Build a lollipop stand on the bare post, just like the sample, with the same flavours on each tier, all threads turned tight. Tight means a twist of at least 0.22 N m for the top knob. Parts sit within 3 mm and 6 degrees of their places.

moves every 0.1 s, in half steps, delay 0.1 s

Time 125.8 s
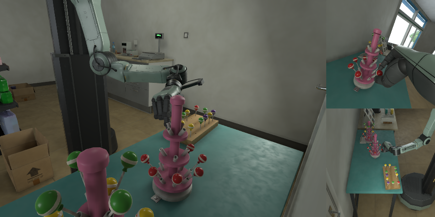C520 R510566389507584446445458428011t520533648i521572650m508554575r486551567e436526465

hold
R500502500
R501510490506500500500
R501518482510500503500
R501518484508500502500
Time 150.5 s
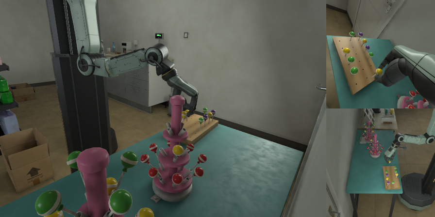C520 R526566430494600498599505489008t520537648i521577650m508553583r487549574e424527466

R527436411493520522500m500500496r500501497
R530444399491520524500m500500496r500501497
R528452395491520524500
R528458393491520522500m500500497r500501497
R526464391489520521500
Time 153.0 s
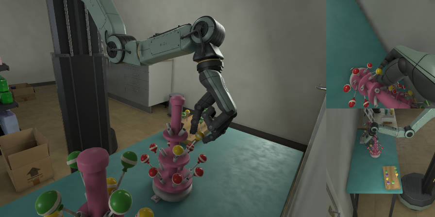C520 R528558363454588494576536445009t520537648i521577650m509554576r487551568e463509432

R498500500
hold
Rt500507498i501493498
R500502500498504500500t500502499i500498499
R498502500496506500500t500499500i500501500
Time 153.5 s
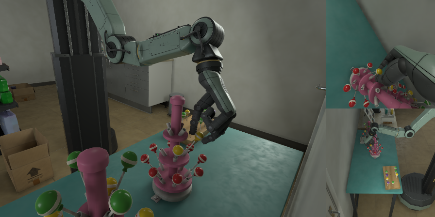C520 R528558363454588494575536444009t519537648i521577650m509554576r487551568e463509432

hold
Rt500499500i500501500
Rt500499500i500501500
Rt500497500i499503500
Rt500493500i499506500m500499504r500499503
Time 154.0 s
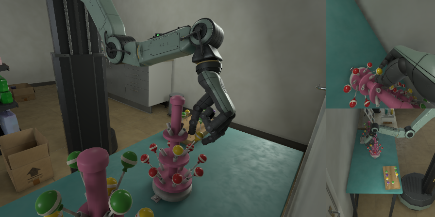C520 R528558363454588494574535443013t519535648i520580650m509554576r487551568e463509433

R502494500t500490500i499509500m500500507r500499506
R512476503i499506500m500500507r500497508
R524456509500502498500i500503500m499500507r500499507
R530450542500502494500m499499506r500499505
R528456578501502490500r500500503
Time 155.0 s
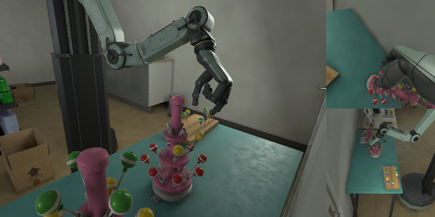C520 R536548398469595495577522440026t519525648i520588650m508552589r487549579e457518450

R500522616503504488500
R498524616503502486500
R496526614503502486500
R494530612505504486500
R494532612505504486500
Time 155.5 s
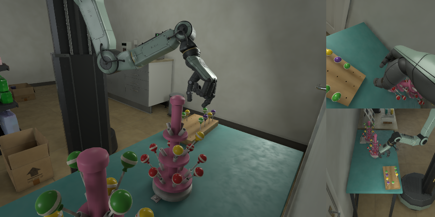C520 R536555430482598497577513438026t519525648i520588650m508552589r487549579e442524464

R494536612503502486500
R494540610503502486500
R494542604503504486500
R495544596503504486500
R496546578503502488500
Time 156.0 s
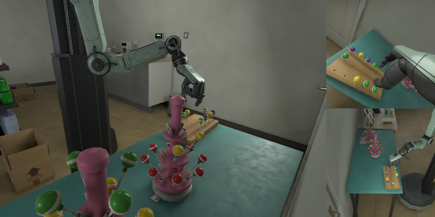C520 R535566460495600498576503435026t519525648i520588650m508552589r487549579e429527470

R495544556502500492500
R496532532502500494500
R499522514
R500512504
R500504500
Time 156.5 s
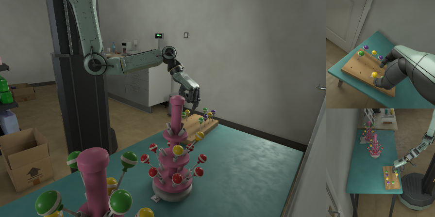C520 R535574469500600499576500435026t519525648i520588650m508552589r487549579e425527471

hold
hold
R500514500t500503500i500497500
R500530500502500498500t500504500i500495500
R500534498t500504500
R502526498t500503500i500495500
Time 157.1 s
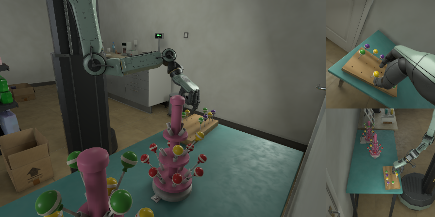C520 R535578469500600500576500435022t519528648i520585650m508552589r487549579e424527471

R500516500t500503500i500495500
Rt500503500i500495500
Rt500503500i500495500
Rt500503500i501495500
Rt500503500i501495500
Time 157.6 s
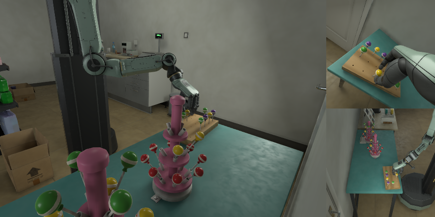C520 R535581468500600500576500435014t519532648i520578650m508552589r487549579e424527470

Rt500504500i501495500
Rt500504500i500497500
Rt500502500i500497499
Rt501506499i501493498m500500497r500500497
R500496500t501509498i501490497m500500496r500500496
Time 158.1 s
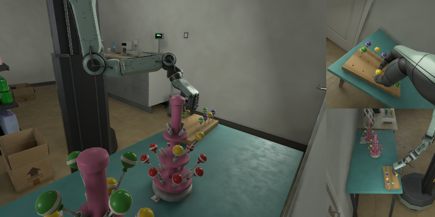C520 R535581468500600500576500435011t519534649i521575650m508552589r487549579e424527470

R500474500t501509497
R500446498t501511497i501489497m500500496r500500497
R497424484504496492500m500500496r500500497
R494416468511490487500m500500496r500500497
R487430445513488485500m500500496r500501497
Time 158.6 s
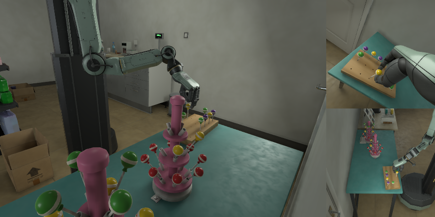C520 R535568466504600503578498437010t520534648i521574650m508553583r487549574e421528470

R482446427511490483500m500500496r500501497
R478462419511492485500
R476472421509494486500m500500497r500501497
R476478423507496486500
R474482422507496486500m500501498r500501498
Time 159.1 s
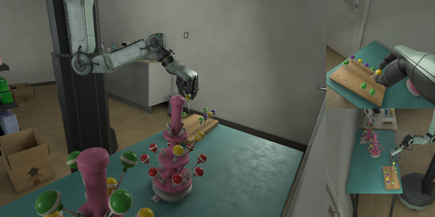C520 R530556446518597515582493444010t520534648i521574650m508553578r487550569e411528471

R470486420505498486500
R468488420505498486500
R466488418505500488500
R465488416503502490500
R463490416501502490500
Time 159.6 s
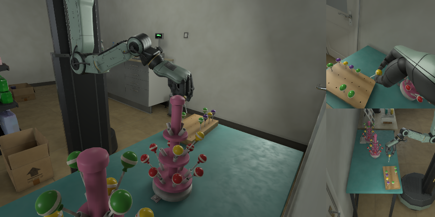C520 R522551424530593521582486445010t520534648i521574650m508554576r487551568e411527474

R457490412501502488500
R451490405501504488500
R447490401499506490500
R443492399494508492500
R442494397492512492500
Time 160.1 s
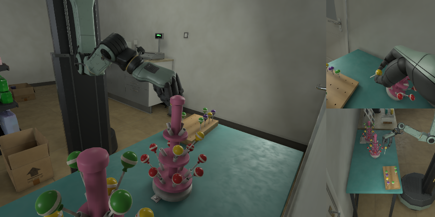C520 R509548398541589520578477442010t520534648i521574650m508554576r487551568e416528471

R441492399490512491500
R439494403490514493500
R441498407488516495500
R450502421488514495500
R463504438488512497500
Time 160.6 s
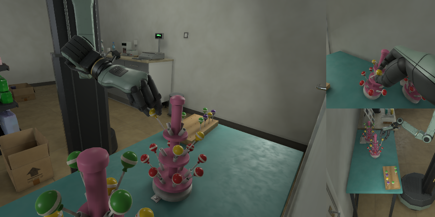C520 R492546370550586506568465436010t520534648i521574650m508554576r487551568e419527463

R478508459492508500500
R491510477494506500500
R498508492
R500504498
hold
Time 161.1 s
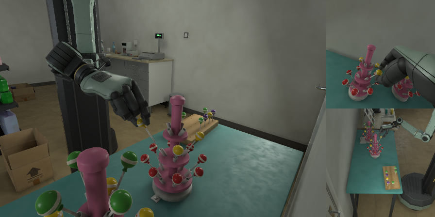C520 R488548361552586498564460434010t520534648i521574650m508554576r487551568e419527461

hold
hold
R512514503
R522528503
R524532503
R520528501502500500500
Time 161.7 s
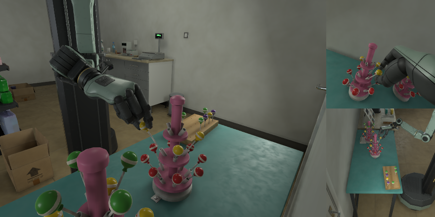C520 R491552362551586498564460434010t520534648i521574650m508554576r487551568e419527462

R516526501
R512522501
R508512500
R502502500
hold
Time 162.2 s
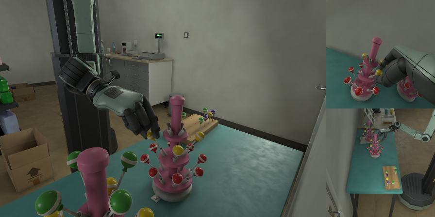C520 R495558362551586499564461434010t520534648i521574650m508554576r487551568e419527461

hold
R500500500498496500500t500508498i501492498r500501500
R502500500496494500500t500503499i500497499
R500500500496496500500t500499500i500501500r500499500
R500502500r500499500
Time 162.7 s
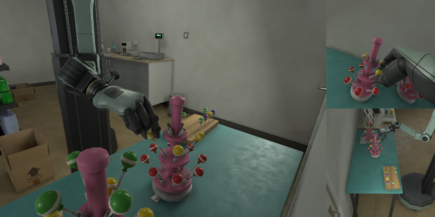C520 R495558362551586499566460437011t519533648i521574650m508554576r487552568e419527461

Rt500499500i500501500
Ri500501500
Rt500497500i499503500
R498496500t501493500i499508500m500499503r500499503
R486476501t501491500i499511499m500497505r500499506
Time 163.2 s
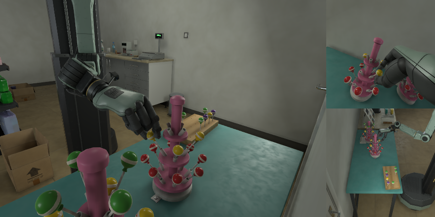C520 R495558362551586499566459437015t519531648i520577650m508554576r487551568e419527461

R477456509500498502500t500493500m500499508r500498508
R496452542500494508500t500497500m500500507r500499507
R522460577497490512500t499500500i500502500m500501507r500499505
R545476599497490514500t500501500m500501505r500500503
R558492603497490516500m500500503r500500502
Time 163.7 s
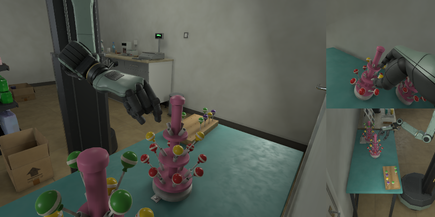C520 R495548374546589499572463441027t519523648i520588649m508552587r487548578e417528469

R563504600497488514500m500500502
R563510594499488514500
R563514588499490512500
R564514584497490510500
R562516583497490512500
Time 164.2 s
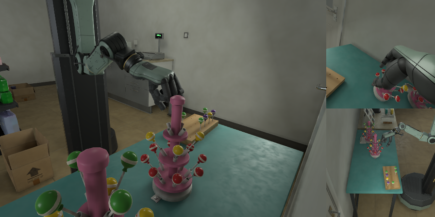C520 R512550400532595501581473449027t519524648i520588649m508552590r487548579e412527474

R562518583499492512500
R564520582499492510500
R568524584499490512500
R571526586499490512500
R573528588499490512500
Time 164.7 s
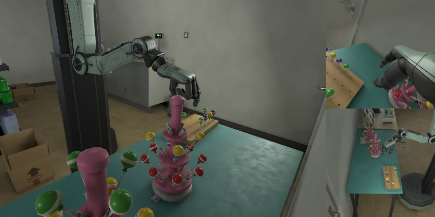C520 R530556424520598500588482456027t519524648i520588649m508552590r487548579e416528470

R575530588499490512500
R575532588499490512500
R575534586499490512500
R574536582499492512500
R568536576501492512500
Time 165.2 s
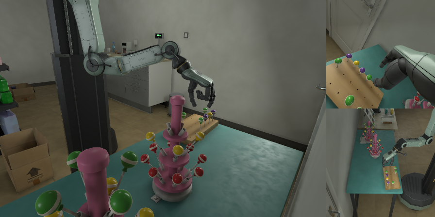C520 R550565448507600500593493464027t519524648i520588649m508552590r487548579e434526467

R557534563501492510500
R542530546500494506500
R523524525
R511516511502498500500
hold
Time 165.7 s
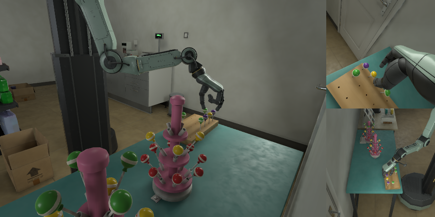C520 R562573462500600499595500469027t519524648i520588649m508552590r487548579e446524469

R500502500
R500502500
hold
hold
R500514498i500501500
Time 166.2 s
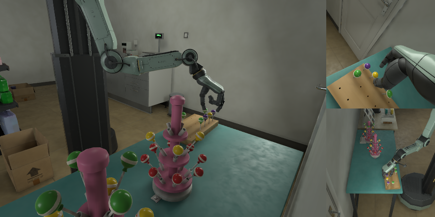C520 R562574462500600500595500470027t519524648i520588649m508552590r487548579e446524469

R500530498500502502500t500504500i500497500
R500534500
R502528500t500504500
R500514500t500504500i500497500
R500504500i500497500
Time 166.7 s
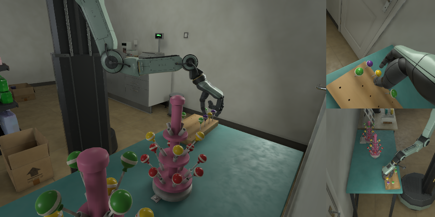C520 R562581462499600500595501469021t520528648i520586650m508552590r487548579e446523469

R500500500t500503500
Rt500503500i500497500
Rt500503500i500497500
Rt500503500i500497500
Rt500504500i500497500
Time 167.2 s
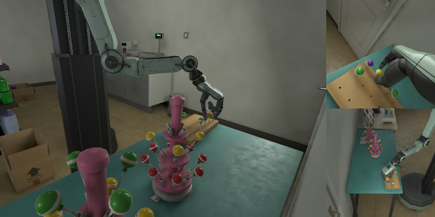C520 R562581462499600500595501469015t520533649i520581650m508552590r487548579e446523469

Ri500497500
Rt499503500i500497500
R500494500t499498500i500497500
R500472500i500496500
R500446498500498498500
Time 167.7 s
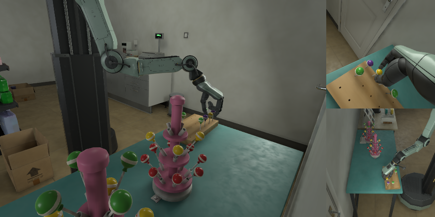C520 R562580462499600500595501469011t519534649i521578650m508552590r487548579e446523469

R499424488494490494500i500496500
R494416470487482489500i500496500
R481432439481478487500i500496500
R467454408479476487500i500496500
R454472395477476489500i500496500
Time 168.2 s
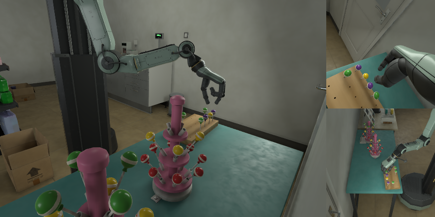C520 R560561451509599489598489483009t519533649i521572650m508552590r487548579e439525466

R444480395476478491500i500496500
R435482400476480497500i500496500
R431482404474480501500i500495500
R429482408474482503500i500495500
R427482410476484507500t500503500i500498500
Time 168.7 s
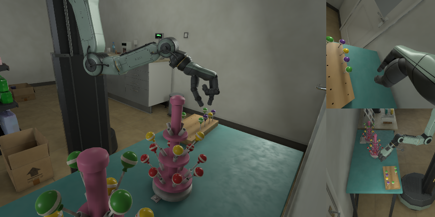C520 R543554423519594470598483508006t519533649i522565650m508552590r487548579e425527465

R425482412475486513500t501508499i501495498m500500498r500500499
R423480414475486517500t500504500i500498500m499500500r500500501
R422480418477486519500t500505500
R424482424479488521500t500504501m500500501r500500501
R435488434481490521500t500505500
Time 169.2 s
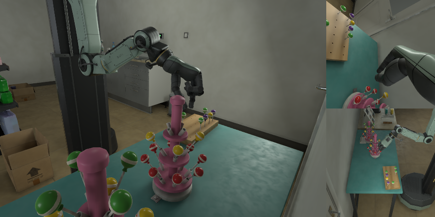C520 R521548398514587452597498525000t519539649i522562650m507552589r487548580e423527464

R451494445485492519500t500506500
R470500462491496516500t500506500
R485506479495500510500t500505500
R495506490498500506500t500506500
Rt500504499i501496499m500500499r500500499
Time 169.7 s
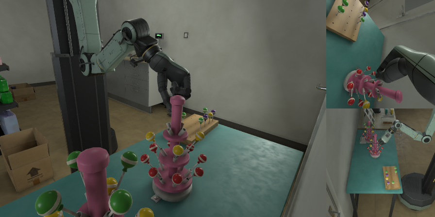C520 R511548387506583444595513530000t520546649i522563650m508552590r487548580e425527462

Rt500505498i501495498m500500497r500500497
R500500500t501503499i501496499m500500496r500500496
Rt500505499i500496499
Rm500500497r500501497
R502500504t500504499
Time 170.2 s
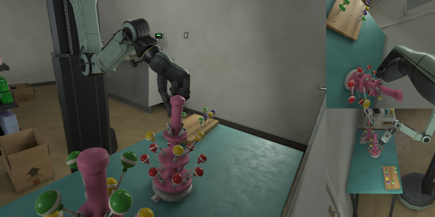C520 R511548386506583444594514530000t519548649i522563651m508552586r487548576e425527461

R515504521504504500500t501497499i500502500m500500499r500501500
R532508544510506501500t501487500i498515501m500500503r500499503
R550510569516510499500t500478500i497522501m500500505r500499505
R561514585520512497500t500480500i498521500m500500505
R565518592520514497500i499513499
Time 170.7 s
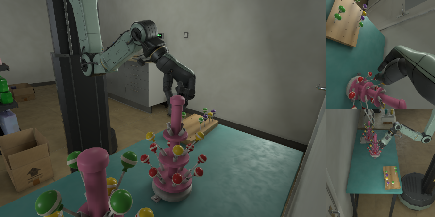C520 R519550399503588452596511525014t520532649i520579651m508552588r487548579e427527462

R567520594520514497500
R567520594522512497500
R565520592522512497500
R565522592522514495500
R565526592522514495500
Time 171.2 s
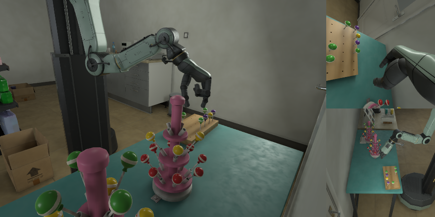C520 R538556425499595470599506513026t520524649i520588650m508552590r487548580e434526463

R565528592522512495500
R563530590522512497500
R563534586522514497500
R558538581522512495500
R546540567518510495500
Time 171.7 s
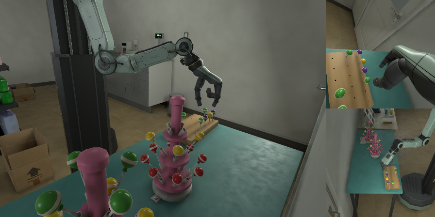C520 R556565452498599490600502500027t520524649i520588650m508552590r487548580e444524466

R533538548514508497500
R519530527510506497500
R508522508506504496500
R502512500
R500504500
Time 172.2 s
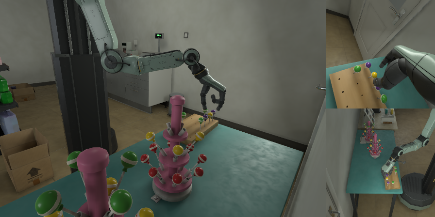C520 R562574461499600499600501494027t520524649i520588650m508552590r487548580e447523467

R500502500
hold
hold
hold
R500514500502500500500t500505500i500495500
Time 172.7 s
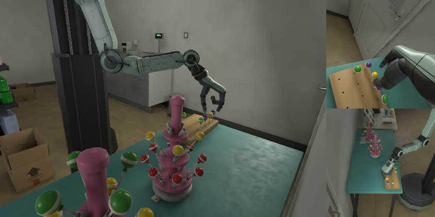C520 R563574461500600500600500495027t520524649i520588650m508552590r487548580e447523467

R500530500t500507500i500494500
R500534500i500493500
R500530500t500505500i501493500
R500516500t500504500i501493500
Rt500504500i501493500
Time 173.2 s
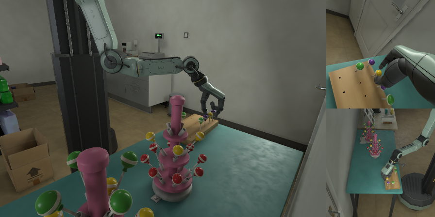C520 R563581462500600501600500495014t520532649i521578651m508552590r487548580e447523466

Rt500504500i501493500
Rt499499500i500496500
Rt500504499i500495498m500500499r500500499
Rt501508498i501492497m500500497r500500497
Rt501513497i501491497m500499496r500500496
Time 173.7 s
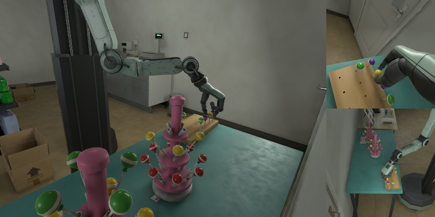C520 R563581461500600500600500495011t520533649i521573650m508552589r487548579e447523466

R500496500t501512497m500500496
R500472500t501512497i502490497m500500496r500500497
R500444498500500498500m500500496r500500497
R497424488494496492500t501511498m500500496r500500497
R489414473489494485500t501510498i501490497m500500496r500501497
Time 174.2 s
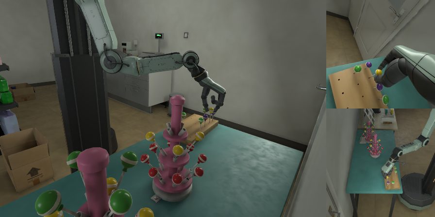C520 R563570460503600499600497496009t520534649i522574650m508552582r487548573e445524466

R475422445485492481500m500500496r500501497
R460440418483490481500
R447460403481490485500t501511497m500501497r500501497
R439474399479492489500
R433482402476492493500
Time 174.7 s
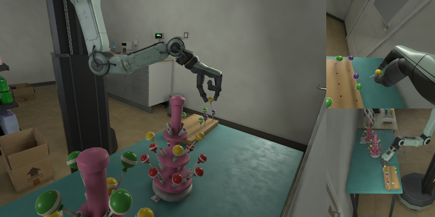C520 R552555438520597483598481506010t520534649i521573650m508553577r487550569e431527465

R431484404476492497500m500501499r500502499
R429484406474492503500
R427486406474492507500
R425488408473492511500
R425488410473492515500
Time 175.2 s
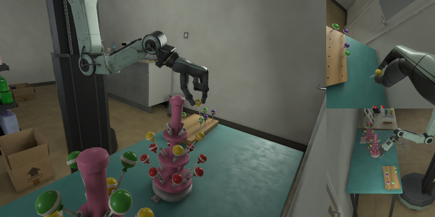C520 R532549411521590462597486519010t520534649i521574650m508554576r487552568e422528466

R425492412473490519500
R428492416473490521500
R438496429477490521500
R451500441481492521500
R470504460487494515500
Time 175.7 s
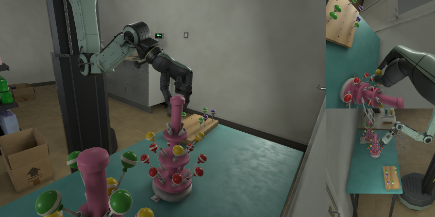C520 R513547390511583445595507530010t520534649i521574650m508554576r487552568e423527464

R485508477491496510500
R493506490
R496502496
hold
hold
R500500500500500502500
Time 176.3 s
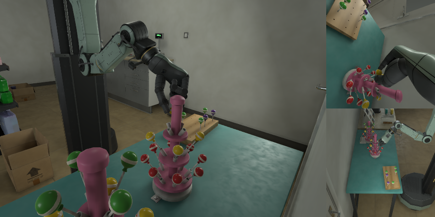C520 R511548386509581442594512531010t520534649i521574650m508554576r487552568e423527463

hold
hold
R503514490502502502500
R505528480506504506500
R503532478
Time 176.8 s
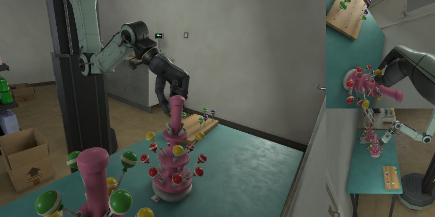C520 R511551385506582443594514530010t520534649i521574650m508554576r487552568e425527461

R501528480
R499524484
R499520488
R500512494
R500504498
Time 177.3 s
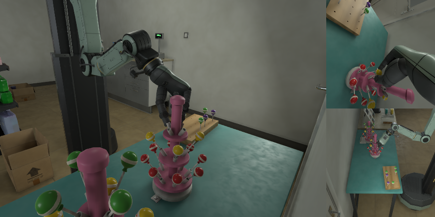C520 R511558380505583444594515530010t520534649i521574650m508554576r487552568e426527460

hold
hold
R500500500500498502500t501508498i501493498
R500500500500496504500t500503499i500498499
R500500500500496502500t500499500i500501500
